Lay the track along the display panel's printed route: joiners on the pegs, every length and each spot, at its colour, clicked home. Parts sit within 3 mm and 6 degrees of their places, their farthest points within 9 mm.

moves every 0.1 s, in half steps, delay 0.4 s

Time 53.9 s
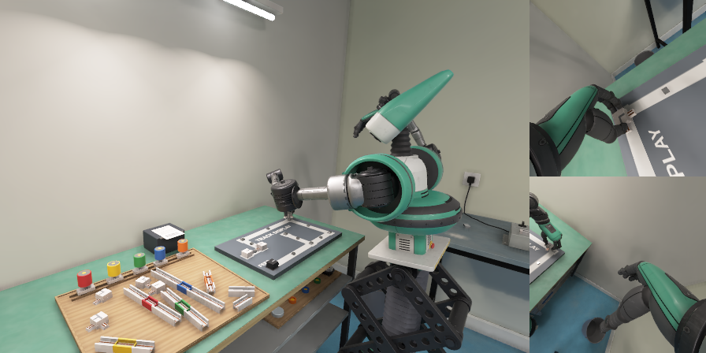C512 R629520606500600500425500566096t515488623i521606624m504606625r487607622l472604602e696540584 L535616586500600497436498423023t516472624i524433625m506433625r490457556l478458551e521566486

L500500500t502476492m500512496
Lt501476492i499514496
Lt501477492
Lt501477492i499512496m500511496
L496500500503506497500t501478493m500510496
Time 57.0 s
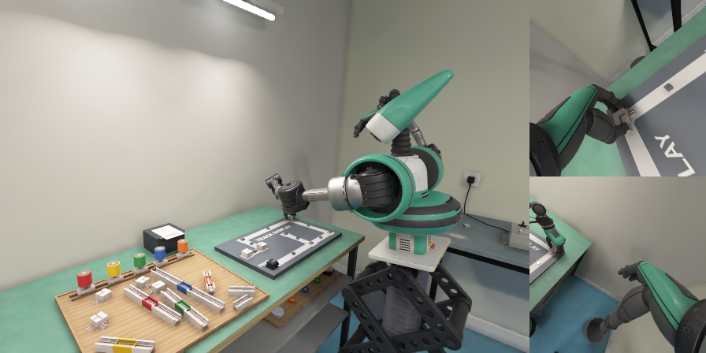C512 R629520606500600500425500566096t515488623i521606624m504606625r487607622l472604602e696540584 L536621589502600500429502429024t517472623i524432626m507433625r490457556l478458551e528569493

Lt499510502i500493500m500493500r500502503l501502502
Lt498512502i500495500m500494500r500501503l500501503
Lt498513502r500502506l501502506
Lt497513502r500501504l500500504
Lt497512502m499500500l500500502
L497510497t497511501r500500502l500500502
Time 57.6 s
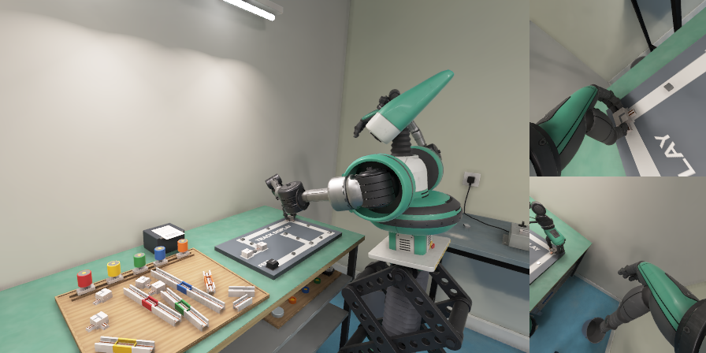C512 R629520606500600500425500566096t515488623i521606624m504606625r487607622l472604602e696540584 L536622589503600501429502429030t517473623i524428626m507429626r490457556l478459551e527569492

L497508497r500500502
L495504498t498507500r500500502
L500492500t499500500r500500502l500500501
L502486499t501494500
L502482499t502493500l501500501
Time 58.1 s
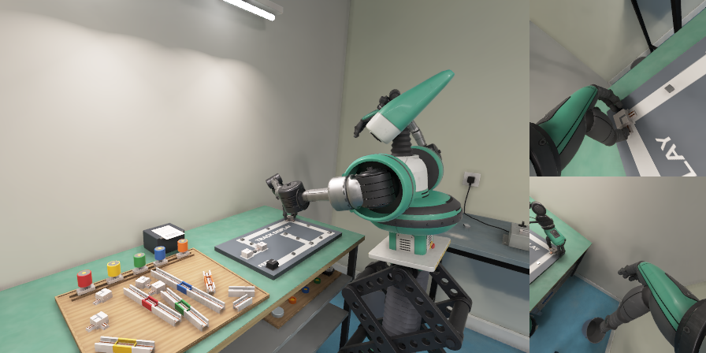C512 R629520606499600500425500566096t515488623i521606624m504606625r487607622l472604602e696540584 L537621589503600500429502429043t515482625i524425625m506424625r490459562l478460557e528569493

L497476499r500501501e489484496
L492468491500496500500l501501501
L482458479500492500500
L469454463500486500500
L456456449500480500500
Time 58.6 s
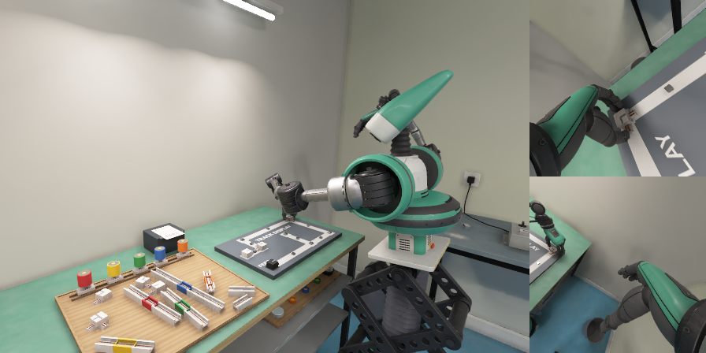C512 R629520606500600500425500566096t515488623i521606624m504606625r487607622l472604602e696540584 L536620589503600501429503429045t514484625i524425625m506424625r490459565l478460559e527569492

L444468435500474500500
L434476424499470498500
L427488416497466499500e456492397
L425494412497464499500e464490396
L425498412498464501500e474492398
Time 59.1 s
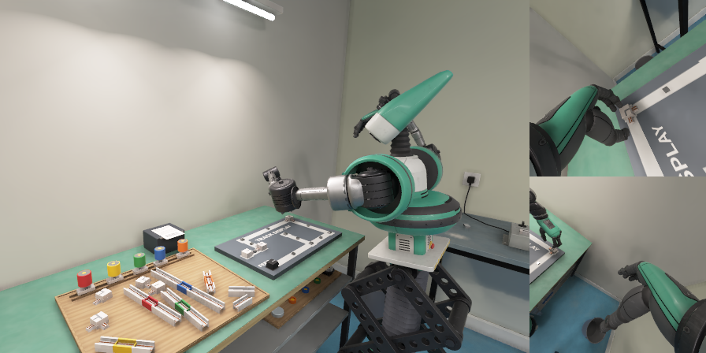C512 R629520606500600500425500566096t515488623i521606624m504606625r487607622l472604602e696540584 L530610583502600501436503423043t515482625i524425625m506424625r490460566l479461560e518566482

L425500412500466500500e481494401
L425500412500466500500t500497500i500502500m500501500
L423500413499466498500t500490498i499505499m500505499r500500499l500500498
L423500413497466499500t500496500i500502500m500502500r500499500l500499500
L423500413498466501500t500501500r500500501l500500501
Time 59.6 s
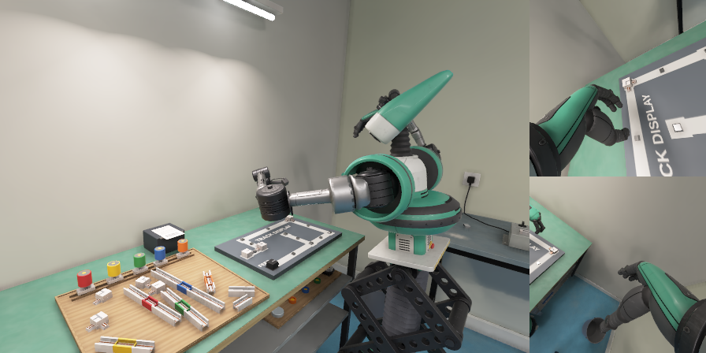C512 R629520606500600500425500566096t515488623i521606624m504606625r487607622l472604602e696540584 L512607562502600501461502408043t515482625i524425625m506424625r490460566l479461560e508564457

L426500414498464501500r500500501l500500501
L426500414500464500500e511480425
L425500412500466500500
L423500413500466500500
L423498413498466501500
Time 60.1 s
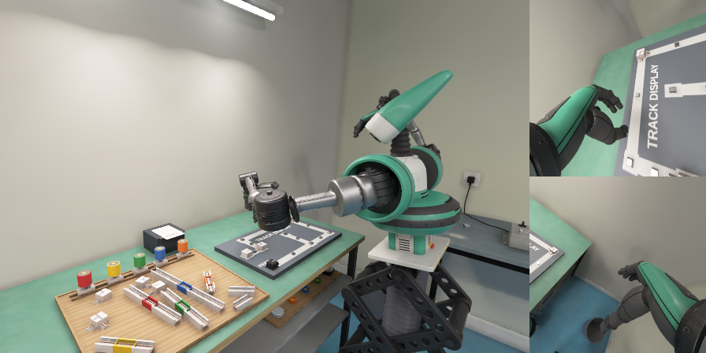C512 R629520606500600500425500566096t515488623i521606624m504606625r487607622l472604602e696540584 L493607540502600502490502400035t515477624i524427625m506427625r490460566l479461560e507562434

L423500413498464501500
L423500413498464501500
L424500415500464500500
L424500415500466500500
L425500412498466501500
